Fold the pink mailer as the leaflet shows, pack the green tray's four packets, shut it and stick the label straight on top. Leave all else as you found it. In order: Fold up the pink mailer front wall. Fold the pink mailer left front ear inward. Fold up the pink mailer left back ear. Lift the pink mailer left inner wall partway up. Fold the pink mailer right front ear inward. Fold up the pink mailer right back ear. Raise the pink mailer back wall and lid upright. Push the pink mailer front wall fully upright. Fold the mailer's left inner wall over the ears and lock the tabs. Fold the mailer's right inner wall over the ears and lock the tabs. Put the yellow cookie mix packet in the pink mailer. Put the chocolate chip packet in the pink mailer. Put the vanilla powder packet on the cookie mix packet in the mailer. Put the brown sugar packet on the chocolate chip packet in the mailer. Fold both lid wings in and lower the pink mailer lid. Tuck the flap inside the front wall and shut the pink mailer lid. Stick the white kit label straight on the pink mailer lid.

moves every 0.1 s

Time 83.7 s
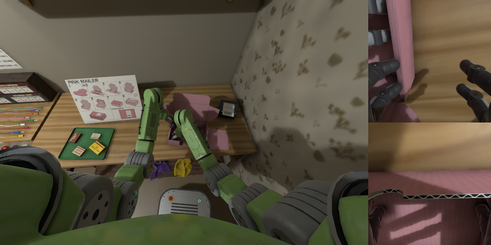C557 R503693340500600501401499513126t518426647i518573647m482573647r482427647e538638273 L472676361507600504401506514076t519546647i518455644m482454647r482547647e459633286

Ri500499501r500509503 Li500497507
hold
R506504499t500510501i500495500m500495500r500508501 L499519500
R513484497t500512500i500489499m500490500r500512500 L499509500
R517464498t501511499m500489500r500510499 L500498500i500496505
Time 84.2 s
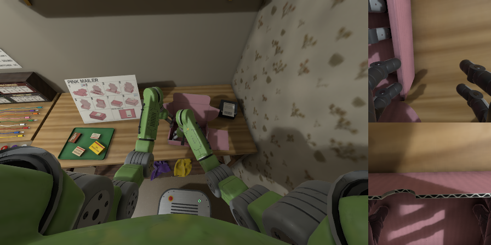C558 R505690338498600500401498513116t518435648i518568648m482567647r482435648e540638270 L472674360507600503401506515076t519546647i518454648m482454647r482547647e459633285

R518450500t501507499i500491499m500489500r500509499 L501488499i500497503
R522454500t500505499i500489499m500489499r500510499 L502483498i500499500
R529465500t500505500i500488500m500489500r500511500 L501486497i500501497
R536481502500500501500t500505500i500488500m500489500r500512500 L500493497i500502496
R539495506t500507500i500487497m500488497r500512496 L500496498
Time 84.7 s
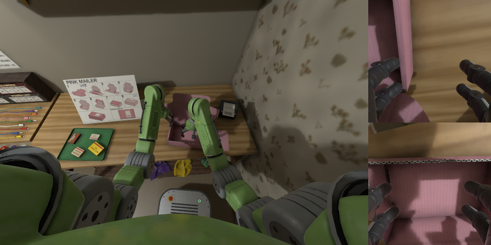C558 R518671337494600501401494513090t518445647i518551646m482551647r482450647e544634268 L472669358501600505401500513077t519546647i518453649m482454647r482546647e460631283

R540503508499500501500t500508500i500488493m500488493r500512492 L500497500i500501498
R540505509t500508500i500487488m500488488r500513486 L500497500
R541505508500500501500t500508498i500488487m500488487r500512488 L506498496
R540505506t500509494i500490491m500490491r500509492 L518499486499500500500
R540505506501501501500t500509490i500497495m500496495r500503496 L528499480498500500500
